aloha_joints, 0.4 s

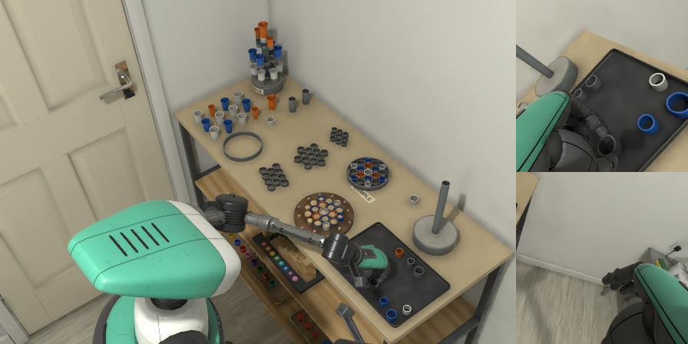R joints 77 68 -43 129 69 -95 52, 454 -229 262, 0 0 -100, 100 0 0, 96, tips 15 -12 123, 21 106 124, 4 106 125, -13 107 122, -28 104 102. L joints 49 38 -50 106 23 -80 55, 565 144 31, 4 0 -100, -99 -10 -4, 12, tips 16 -28 124, 16 -66 126, 6 -43 73, -10 -40 65, -21 -39 59. Torso joints 221. Base. Camera 154 -680 1395, 11 69 -71, 97 -23 -8
[0.864, 0.665, -0.873, 1.852, 0.408, -1.397, 0.965, 0.12, 0.016, -0.028, 0.124, 0.016, -0.066, 0.126, 0.006, -0.043, 0.073, -0.010, -0.040, 0.065, -0.021, -0.039, 0.059, 1.337, 1.187, -0.743, 2.257, 1.212, -1.652, 0.905, 1.00, 0.015, -0.012, 0.123, 0.021, 0.106, 0.124, 0.004, 0.106, 0.125, -0.013, 0.107, 0.122, -0.028, 0.104, 0.102, 0.221, 0.000, 0.000, 0.000]

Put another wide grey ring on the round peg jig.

[0.868, 0.766, -0.786, 1.943, 0.511, -1.441, 0.917, 0.00, 0.016, -0.035, 0.123, 0.016, -0.059, 0.124, 0.006, -0.044, 0.068, -0.010, -0.040, 0.060, -0.020, -0.039, 0.055, 1.339, 1.184, -0.743, 2.258, 1.211, -1.655, 0.907, 1.00, 0.015, -0.012, 0.123, 0.021, 0.106, 0.124, 0.004, 0.106, 0.125, -0.013, 0.107, 0.122, -0.028, 0.104, 0.102, 0.221, 0.000, 0.000, 0.000]
